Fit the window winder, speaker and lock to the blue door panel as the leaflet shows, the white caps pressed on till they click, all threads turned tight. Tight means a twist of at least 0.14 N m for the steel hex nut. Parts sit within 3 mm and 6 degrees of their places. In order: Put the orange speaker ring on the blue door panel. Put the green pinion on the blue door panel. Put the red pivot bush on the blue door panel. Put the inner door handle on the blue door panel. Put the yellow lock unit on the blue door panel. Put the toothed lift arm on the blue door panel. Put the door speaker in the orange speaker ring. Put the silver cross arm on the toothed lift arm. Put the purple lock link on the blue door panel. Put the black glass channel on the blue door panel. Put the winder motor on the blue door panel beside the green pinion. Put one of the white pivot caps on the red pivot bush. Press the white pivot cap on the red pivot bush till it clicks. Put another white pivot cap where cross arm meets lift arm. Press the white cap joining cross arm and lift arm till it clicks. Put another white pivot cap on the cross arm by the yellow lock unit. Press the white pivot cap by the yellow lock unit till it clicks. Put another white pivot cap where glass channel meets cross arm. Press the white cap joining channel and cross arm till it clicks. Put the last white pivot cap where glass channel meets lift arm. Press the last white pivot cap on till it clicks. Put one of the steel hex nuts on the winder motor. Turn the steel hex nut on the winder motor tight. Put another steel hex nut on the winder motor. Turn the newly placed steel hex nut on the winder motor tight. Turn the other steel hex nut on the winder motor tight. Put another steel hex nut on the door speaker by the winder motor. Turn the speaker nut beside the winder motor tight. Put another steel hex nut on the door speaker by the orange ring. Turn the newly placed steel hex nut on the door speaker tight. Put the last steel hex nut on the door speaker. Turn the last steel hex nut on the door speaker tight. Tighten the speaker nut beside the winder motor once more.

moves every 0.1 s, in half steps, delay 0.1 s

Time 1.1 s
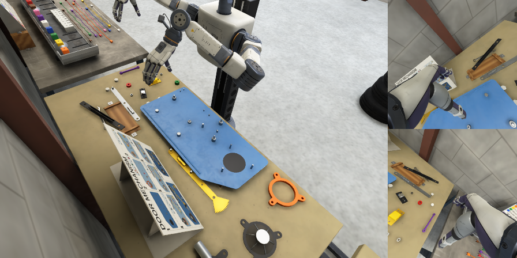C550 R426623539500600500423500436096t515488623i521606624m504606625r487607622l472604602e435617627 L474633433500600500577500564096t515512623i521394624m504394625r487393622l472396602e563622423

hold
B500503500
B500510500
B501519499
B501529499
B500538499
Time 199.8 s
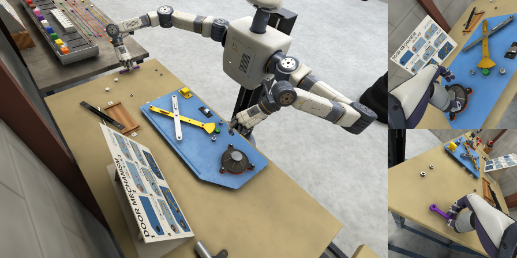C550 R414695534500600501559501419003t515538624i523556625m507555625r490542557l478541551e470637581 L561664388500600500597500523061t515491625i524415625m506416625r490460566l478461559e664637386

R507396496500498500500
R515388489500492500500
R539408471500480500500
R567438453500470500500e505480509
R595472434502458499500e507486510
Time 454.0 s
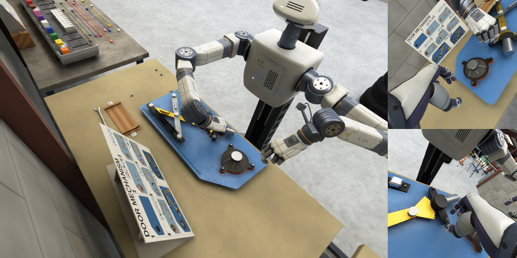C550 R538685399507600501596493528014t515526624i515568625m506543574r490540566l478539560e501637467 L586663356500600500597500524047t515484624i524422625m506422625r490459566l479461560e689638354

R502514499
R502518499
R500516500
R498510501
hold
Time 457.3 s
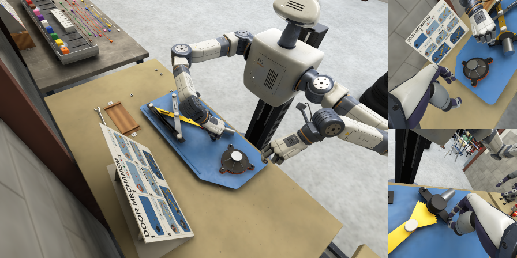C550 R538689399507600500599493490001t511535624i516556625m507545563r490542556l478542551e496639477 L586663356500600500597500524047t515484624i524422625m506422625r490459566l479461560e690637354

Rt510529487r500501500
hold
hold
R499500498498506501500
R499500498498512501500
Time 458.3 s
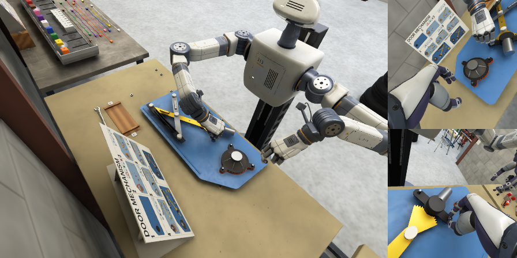C550 R538689399507600499598493480001t512535623i518556625m507545563r490543556l478542551e495639480 L586663356500600500597500524047t515484624i524422625m506422625r490459566l479461560e690637354

R499498498500504500500t512529487i504473486
R499498498500508500500
R499500498500510500500
R499500498500508500500
Re497490505
hold
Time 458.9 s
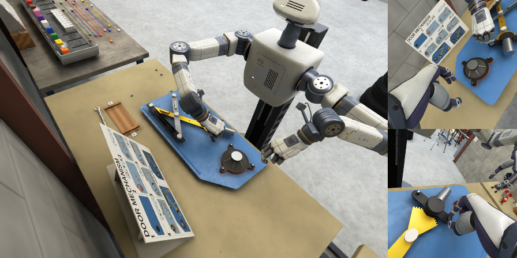C550 R538689399507600498597493475001t513535623i517556625m507545563r490543556l478542551e494638481 L586663356500600500597500524047t515484624i524422625m506422625r490459566l479461560e689638354

Rt513530487
hold
hold
R500500500501506502500
R500500500500512500500
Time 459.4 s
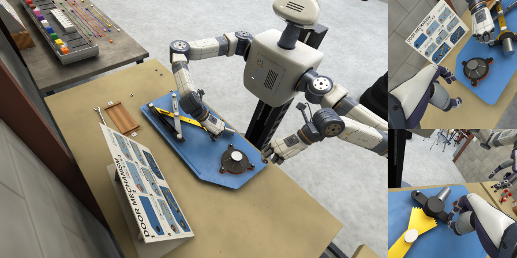C550 R538689399507600498596493474001t513534624i517556625m507545563r490543556l478542551e494638482 L586663356500600500597500524047t515484624i524422625m506422625r490459566l479461560e689638354

R500500500500516500500
R498500501500514500500
R500500500500510500500t514530486i505474487
R499500498
hold
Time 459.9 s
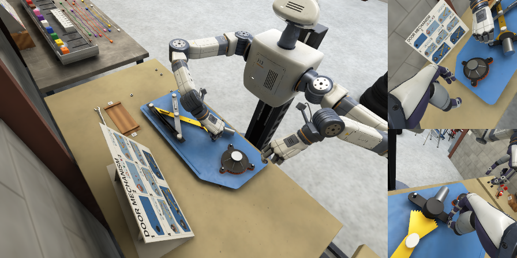C550 R538689399506600498594493465001t513534624i516557625m507545563r490543556l478542551e493637484 L586663356500600500597500524047t515484624i524422625m506422625r490459566l479461560e689638354

R500500500500500500500
hold
R507498510500508500500t506528487
R507498510502522499500
R507498510502534499500
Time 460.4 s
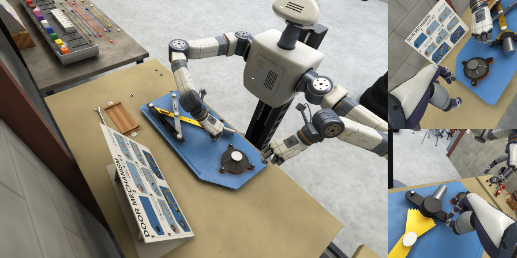C550 R537689398506600497591493459000t518536623i516556625m507545563r490543556l478542551e492637485 L586664356500600501597500524047t515484624i524422625m506422625r490459566l479461560e689638354

R505500511502540499500
R507498508500532500500e493478525
R507498508499518498500e495484518
hold
hold
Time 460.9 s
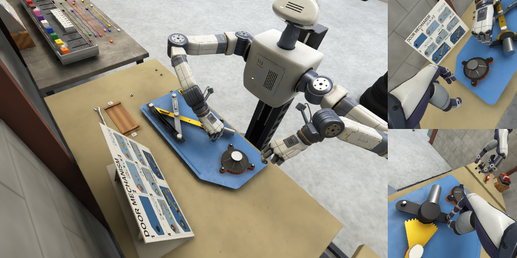C550 R537689398506600495580493441000t515536623i516556625m507545563r490543556l478542551e491633490 L586663356500600500597500524047t515484624i524422625m506422625r490459566l479461560e689638354

hold
Rt508521492i504480491
Rt503507498i501493498
Rt500499500i500501500
Rt501497500i500503500
Rt501496500i499505500
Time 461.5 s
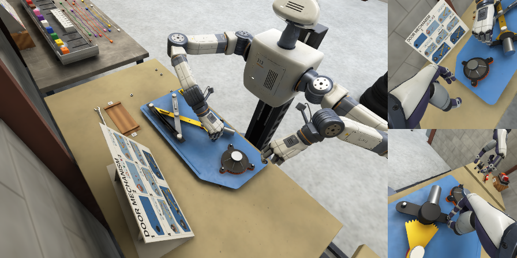C550 R537688398506600495580492441003t513533624i516558625m507545563r490543556l478542551e491633490 L586663356500600500597500524047t515484624i524422625m506422625r490459566l479461560e689638354

Rt502492500i499509500m500499505r500500503l500498504
Rt502492500i499509500m500499504r500499504l500499503
Rt501495500i500505500m500499508r500498507l501498506
Rt500499500l501500503
Rm499501504r500500503l500500503
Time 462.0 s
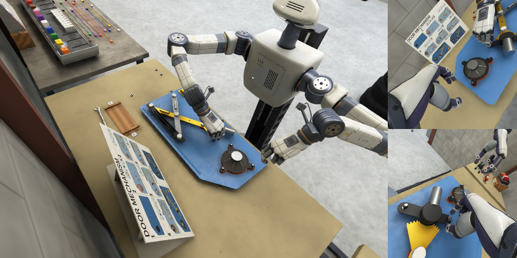C550 R538688399506600495580493441015t515525624i515567625m507543571r490541563l479540557e491633490 L586663356500600500597500524047t515484624i524422625m506422625r490459566l479461560e689638354

Rm499500502r500500502l500500502
Rm500500502r500500502
Rm500500502
Rm500500502l501500501
R500500500501500502500r500499501
hold
Rl500499501
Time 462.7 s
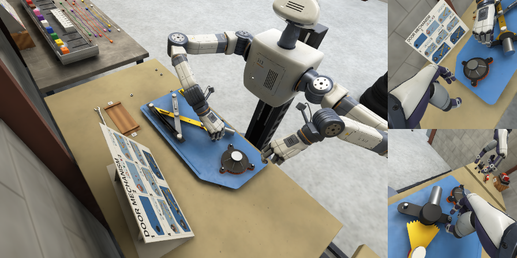C550 R538688399505600496580493441014t515526624i515567625m506543574r490540566l479539559e491633490 L586663356500600500597500524047t515484624i524422625m506422625r490459566l479461560e689638354

hold
hold
R495498504504468505500
R490496507507440510500
R481496506507448508500
R473498502
